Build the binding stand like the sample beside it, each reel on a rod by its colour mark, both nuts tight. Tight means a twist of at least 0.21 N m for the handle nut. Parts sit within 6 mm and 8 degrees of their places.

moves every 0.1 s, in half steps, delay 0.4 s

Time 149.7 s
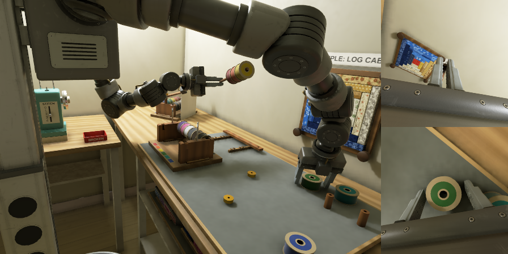C518 R595598413507594533598500478076e543497364 L530531492595500530490406532009e418561502

R500500500
hold
hold
hold
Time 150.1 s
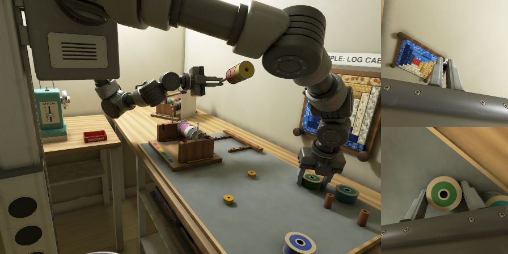C518 R595598413507594533598500478057e543497364 L530531492595500530490406532009e418561502

R496468501506498500500
R489436506515496501500
R478408510527494504500
R462400513534494507500e491452410
R455394515539492508500
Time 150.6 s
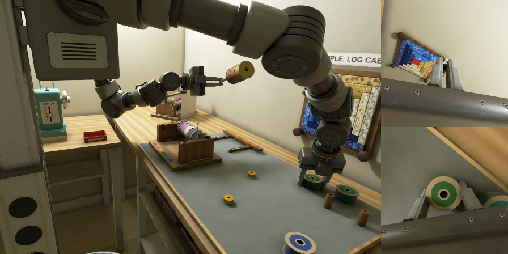C518 R595597413507594534598501478056e543496363 L530531493595500530490406532009e418561502

R449396517541492509500
R446396520541492509500
R444398521541492509500
R444398521541490507500
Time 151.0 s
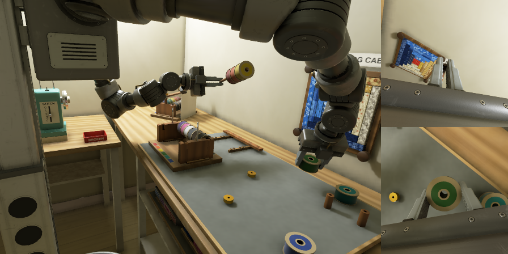C518 R590580415503586550598507482056e543489350 L530531492595500530490406532009e418561502

R441400520541490507500
R439398520541492507500
R440400522541492507500
R439400525541492507500
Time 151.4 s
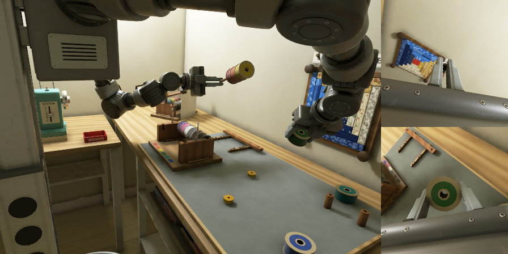C518 R579559419495569572598516491056e537484332 L530531492595500530490406532009e418561502

R437402526541492507500
R436404528541494507500e476502468
R436408530541494507500
R435414539541492507500
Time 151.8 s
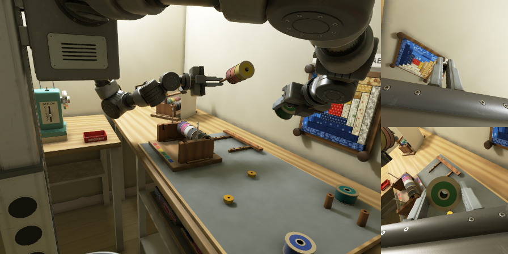C518 R565536424487543589597522503056e529483318 L530531492595500530490406532009e418561502

R439424544538492506500
R451450544530494507500
R469476538521498506500
R485492524511498502500
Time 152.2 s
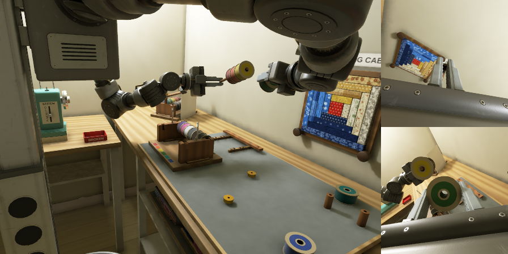C518 R552517430481516597596525514056e525484313 L530531492595500530490406532009e418561502

hold
R498500501502500499500
hold
hold
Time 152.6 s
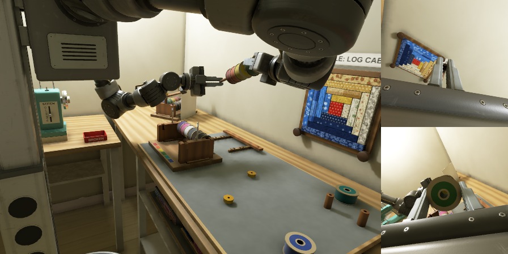C518 R545510437478501598595525521056e526488315 L530531493595500530490406532009e418561502

hold
R494508521
R488514540
R488514540
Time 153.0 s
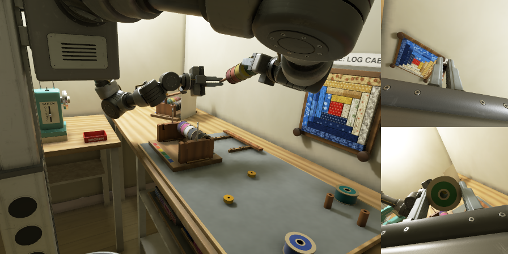C518 R545510437478499598594525521056e527489316 L530531492595500530490406532009e418561502

R494508525
R495504510
hold
hold
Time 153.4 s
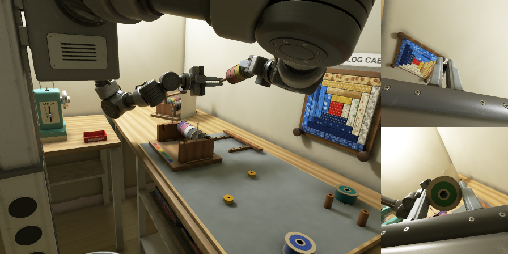C518 R543512442478499598594525522056e528490318 L530531492595500530490406532009e418561502

hold
R501500502
R498504511
R491510530
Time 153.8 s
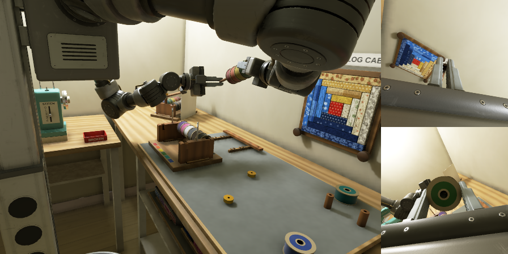C518 R543513444478499598594525521056e530491321 L530531492595500530490406532009e418561502

R486514541
R486512539
R491508524498500501520
R495502510
R499500503
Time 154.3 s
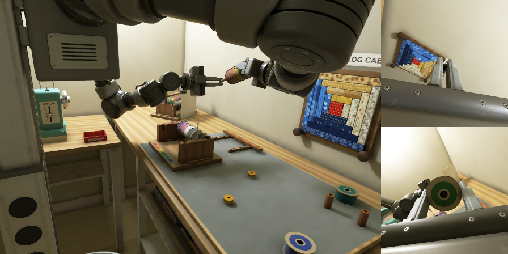C518 R542514447478499598595525521056e531492322 L530531492595500530490406532009e418561502

hold
R500500500
hold
hold
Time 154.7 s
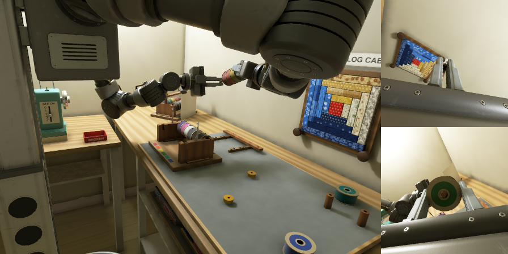C518 R540516452478500598594525521057e533494327 L530531493595500530490406532009e418561502

hold
hold
hold
hold
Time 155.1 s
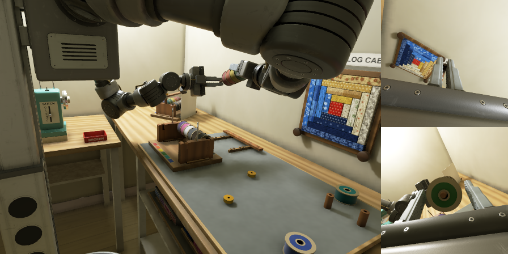C518 R540516452478500598594525521076e533494327 L530531493595500530490406532009e418561502

R499500498
hold
hold
hold
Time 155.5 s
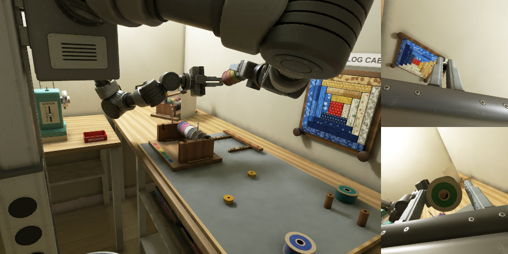C518 R540516452478500598594525521076e533494327 L530531492595500530490406532009e418561502

R508492474497502499500e492482482
R521488449492502501500e482468460
R542502429482506502500e477458451
R557526430472508503500
R569544435465512503500
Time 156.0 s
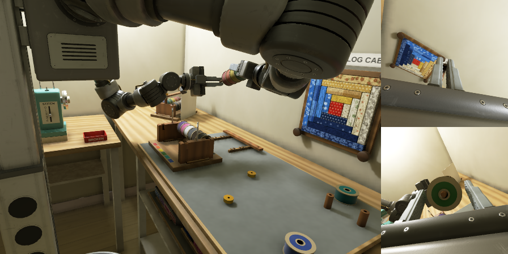C518 R540516452478500598594525521076e533494326 L530531492595500530490406532009e418561502

R572554444463512504500
R571560449463514504500
R572564450463514504500
R570564451463516504500
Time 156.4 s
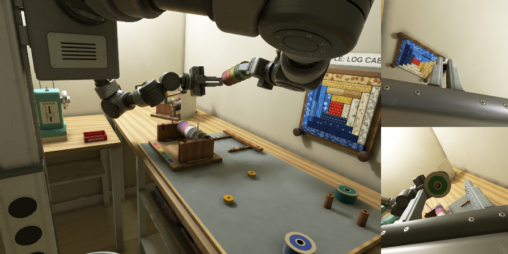C518 R550518438483514597595529513076e528486317 L530531492595500530490406532009e418561502

R571566453463516504500
R571568453463516502500
R571570455465516501500
R571570455465518501500
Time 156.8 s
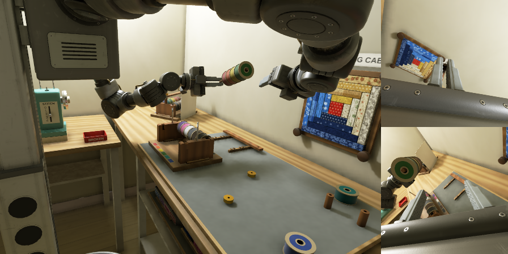C518 R563529429490535593594533498076e528483316 L530531493595500530490406532009e418561502

R569570455465520501500
R569570455465520501500
R568572456464520499500
R568574458466520499500e528502558
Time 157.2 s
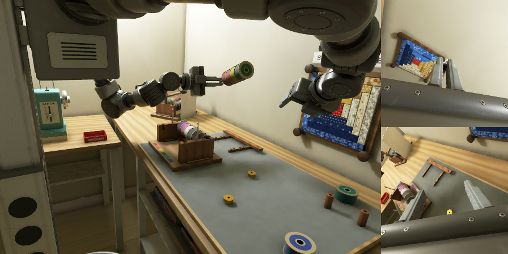C518 R577543419499557582593532479076e531482321 L530531492595500530490406532009e418561502

R566576459466520499500e526506565
R565576461466522499500e524514572
R561576462467522496500e526520576
R556580464467520496500e519530582
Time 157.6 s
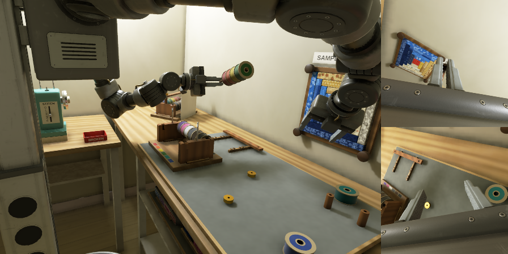C518 R593559409509577563587524458076e538482333 L530531492595500530490406532009e418561502

R549576469469520496500
R533564478476516498500
R519548487484512497500
R506526494491506497500
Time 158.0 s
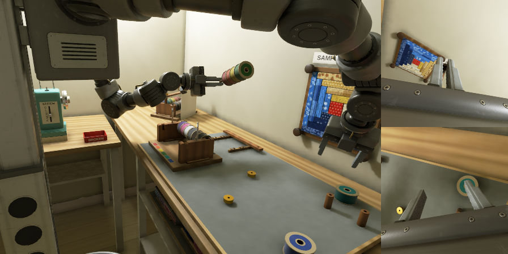C518 R606575400518589542580511441076e543486349 L530531492595500530490406532009e418561502

hold
R499500498
hold
hold
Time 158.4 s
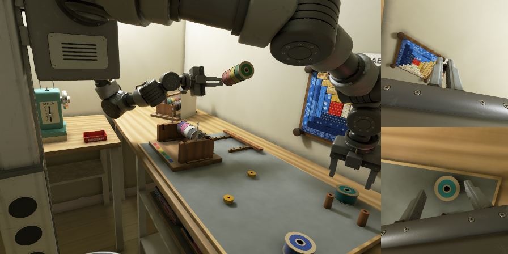C518 R613587396523594526574501433076e544492359 L530531493595500530490406532009e418561502

hold
R499526503
R499550503
R498558501
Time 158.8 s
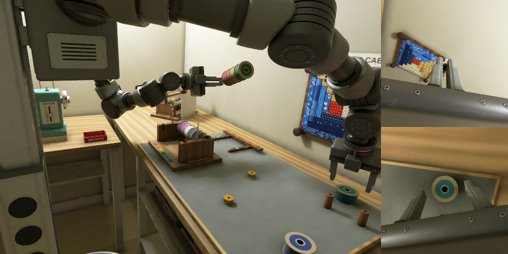C518 R613587396523594525574499432076e544492359 L530531492595500530490406532009e418561502

R501542502500500500470
R500526500
R500510500
hold
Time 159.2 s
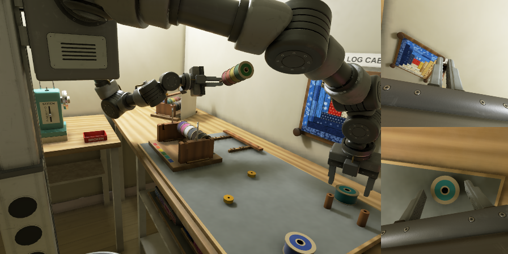C518 R613594397523594525574500433076e543498364 L530531492595500530490406532009e418561502

hold
hold
hold
hold
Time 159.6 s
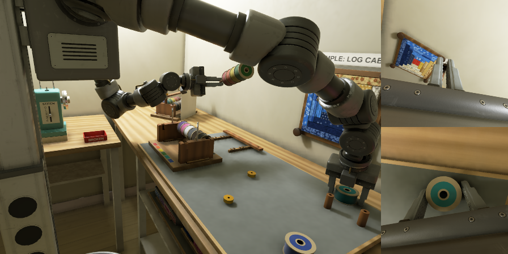C518 R613598396523594525574500432057e542501366 L530531493595500530490406532009e418561502

R493468504507498502500
R486438509513496502500
R471412514524492502500
R455404522533488504500
R443400530537484504500
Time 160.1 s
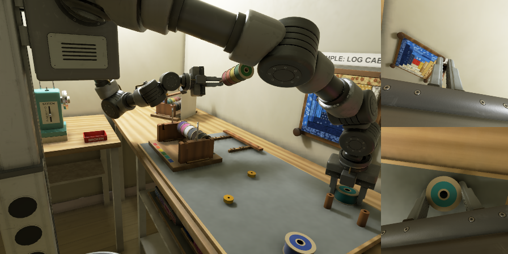C518 R613598397523594525574500433056e542502366 L530531492595500530490406532009e418561502

R437400534537484504500
R434406535537484502500
R432406536537486502500
R430408536537486504500
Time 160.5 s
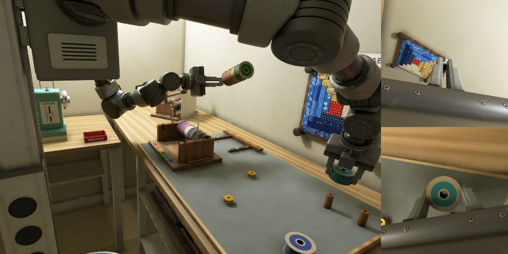C518 R604578401519587546579515440056e541489344 L530531492595500530490406532009e418561502

R428406537539486504500
R426408538539486504500
R425410540539486502500
R425412540537486502500
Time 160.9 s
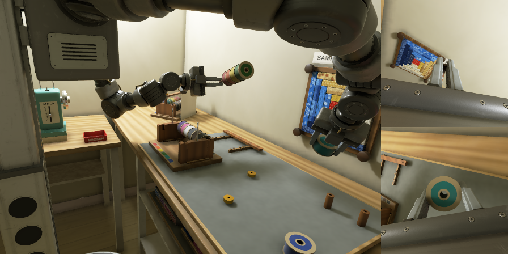C518 R591559408512573567583529453056e534484327 L530531492595500530490406532009e418561502

R425412540537486502500
R425414540539486502500e480496471
R426414542539486502500
R424416545539486502500
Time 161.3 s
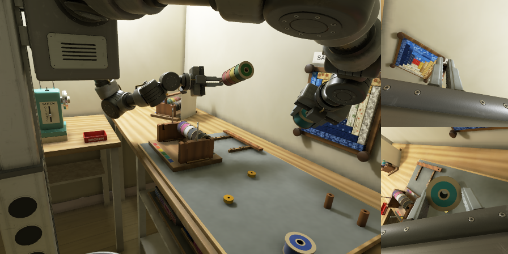C518 R576541416504554584586541470056e528483316 L530531492595500530490406532009e418561502

R426422548539488502500
R425428553536488501500
R430438555534490501500
R445458550528492501500
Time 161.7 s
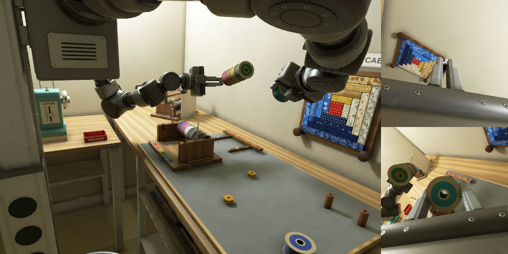C518 R563526423496533594588547488056e524482311 L530531492595500530490406532009e418561502

R465480541522494501500
R484494522
R494500508
hold
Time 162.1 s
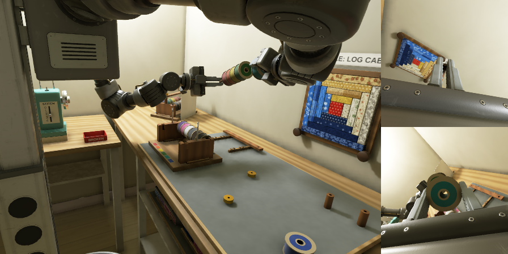C518 R548512434488509599587548506056e523485311 L530531492595500530490406532009e418561502

hold
R500500500
R498504511
R490512533
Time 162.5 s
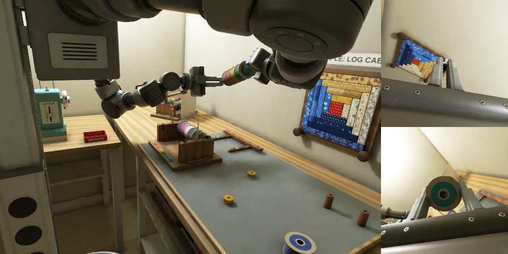C518 R545511438486502599587548511056e525488314 L530531493595500530490406532009e418561502

R486516541
R490512533
R495504516
hold
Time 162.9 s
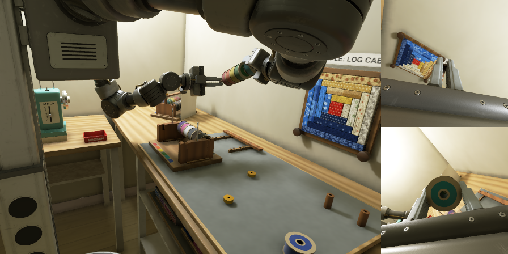C518 R544512440486502599587548511056e527489316 L530531492595500530490406532009e418561502

hold
hold
hold
R492506522
